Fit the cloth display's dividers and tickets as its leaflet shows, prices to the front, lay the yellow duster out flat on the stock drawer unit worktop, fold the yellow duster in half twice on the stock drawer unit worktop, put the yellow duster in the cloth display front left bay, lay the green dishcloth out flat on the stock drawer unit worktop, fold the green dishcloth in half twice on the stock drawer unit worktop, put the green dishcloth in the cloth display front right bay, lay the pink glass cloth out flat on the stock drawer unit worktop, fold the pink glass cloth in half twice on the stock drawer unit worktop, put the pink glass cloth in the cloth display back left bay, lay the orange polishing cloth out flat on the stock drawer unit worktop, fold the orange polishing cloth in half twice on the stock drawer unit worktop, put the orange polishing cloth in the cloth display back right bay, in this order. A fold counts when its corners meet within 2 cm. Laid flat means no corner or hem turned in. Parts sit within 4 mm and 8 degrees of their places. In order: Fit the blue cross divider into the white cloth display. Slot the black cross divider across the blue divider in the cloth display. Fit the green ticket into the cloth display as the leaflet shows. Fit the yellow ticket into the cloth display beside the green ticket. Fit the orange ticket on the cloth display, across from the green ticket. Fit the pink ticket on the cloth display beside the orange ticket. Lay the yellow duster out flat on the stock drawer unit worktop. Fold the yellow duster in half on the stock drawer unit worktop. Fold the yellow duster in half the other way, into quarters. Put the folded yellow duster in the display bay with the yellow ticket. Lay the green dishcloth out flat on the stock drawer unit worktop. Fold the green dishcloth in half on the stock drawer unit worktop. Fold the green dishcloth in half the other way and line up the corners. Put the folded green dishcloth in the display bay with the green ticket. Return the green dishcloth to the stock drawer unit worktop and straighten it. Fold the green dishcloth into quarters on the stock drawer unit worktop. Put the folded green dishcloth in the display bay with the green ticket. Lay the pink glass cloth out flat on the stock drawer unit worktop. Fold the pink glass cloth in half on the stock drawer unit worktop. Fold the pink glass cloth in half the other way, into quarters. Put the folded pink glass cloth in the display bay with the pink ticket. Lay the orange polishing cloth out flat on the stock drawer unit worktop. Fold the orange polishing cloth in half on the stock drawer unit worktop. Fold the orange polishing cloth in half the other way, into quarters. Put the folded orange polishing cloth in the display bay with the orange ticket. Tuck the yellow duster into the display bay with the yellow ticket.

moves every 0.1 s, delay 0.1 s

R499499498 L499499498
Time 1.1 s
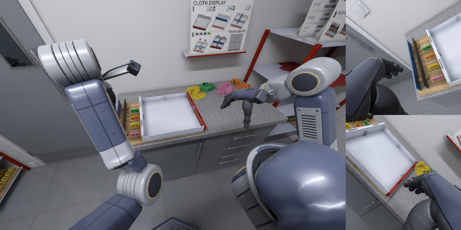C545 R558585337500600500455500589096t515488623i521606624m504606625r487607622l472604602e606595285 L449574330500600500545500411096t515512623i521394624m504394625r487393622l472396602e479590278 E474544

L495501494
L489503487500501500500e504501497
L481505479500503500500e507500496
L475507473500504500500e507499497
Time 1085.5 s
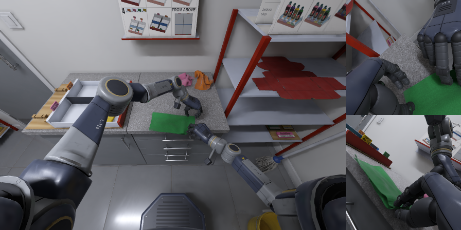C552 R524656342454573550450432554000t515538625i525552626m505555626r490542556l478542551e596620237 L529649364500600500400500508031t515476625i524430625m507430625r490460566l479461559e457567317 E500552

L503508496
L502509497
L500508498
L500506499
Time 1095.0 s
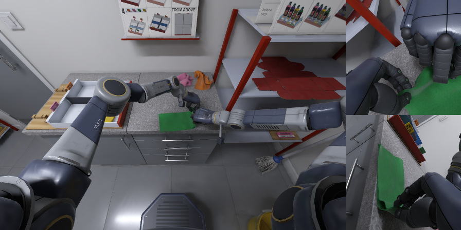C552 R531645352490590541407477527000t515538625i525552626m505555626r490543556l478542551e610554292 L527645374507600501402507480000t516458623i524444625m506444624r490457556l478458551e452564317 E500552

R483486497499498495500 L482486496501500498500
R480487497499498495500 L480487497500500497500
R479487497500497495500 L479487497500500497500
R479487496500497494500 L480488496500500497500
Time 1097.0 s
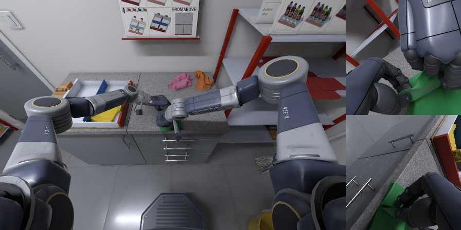C552 R494647347529586542405530503000t516538625i525552626m505554625r490543556l478542551e568551317 L490647369533594507408534481000t516458623i524443625m506444624r490457556l478458551e411575305 E500552

R499503498500499499500 L499502498
hold
hold
hold
hold
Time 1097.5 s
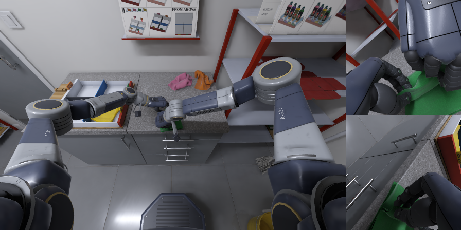C552 R493648347529586542405531502000t516538625i525552626m505554625r490543556l478542551e567552317 L489648369533594507408534481000t516458623i524443625m506444624r490457556l478458551e411576305 E500552

L501499499
R501499498 L502499500
R502499498
hold
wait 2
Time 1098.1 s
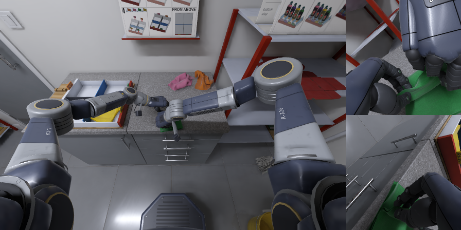C552 R493648347529586542405531502000t516538625i525552626m505554625r490543556l478542551e567552317 L490648369533594507408534481000t516458623i524443625m506444624r490457556l478458551e411576305 E500552

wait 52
R498501498 L499502498
R497504497 L497505498
R496505497e492502502 L496507498
R496504498e494502501 L496506498
R497502497t501519492i497492496m501492496r500499502l500499501e496503501 Lt500490497i498507498m500505498r500501502l500501501e501502501
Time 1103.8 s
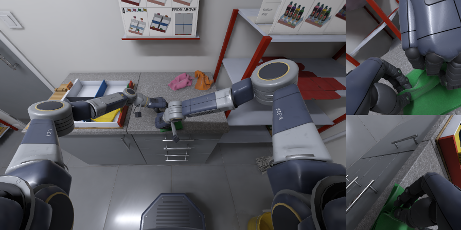C552 R492651347529586542405531502000t516538625i525552626m505554625r490543556l478542551e565554317 L488651369533594507408534481000t516458623i524443625m506444624r490457556l478458551e411579304 E500552

R498500497t500508496i498499498m501497498r500499504l501497503 L498500498t499501500i499500499m500499500r500503504l500501502
R497497499t499495499i500510500m501507500r500496507l501498505 L497498499t499509502i499495500m500494501r500502508l501502507
R497499498t499499500i499505500m500503500r500498507 L497500498i500496500m500495501r500501505
R496499497t500489500i500513500m500512500r500499505l500499503 L496499498t499514501i500491500m500491500
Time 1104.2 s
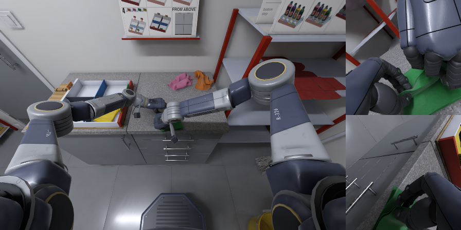C552 R490650346529586542405531502005t515537624i524557625m506557625r490540561l479540555e564553317 L487651368533594507408534481008t515463624i524441625m506440625r490459562l479460556e410577304 E500552

R496499498t500495500i500504500m500504500r500501503l500500502 L496498498t500506500i500497500m500497500r500500502l500500502
R496499498t500489500i500510500m500511500r500500502l500500502 L496498498t500509500i500492500m500492500
R496499498l500500502 L497498498r500500502
R497496499 L497496498r500500502
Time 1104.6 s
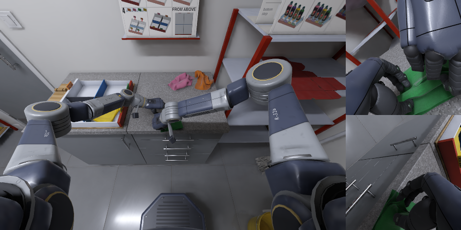C552 R489650346529586542405531502021t515529624i524565626m506565625r490540565l479539558e563553318 L485651368533594507408534481023t515472624i524435625m506434625r490459564l479460559e409577303 E500552

R498493499l500500501 L498493499l500501501
R499490498 L499489499
R499487498 L499486498
R499484499 L498484498
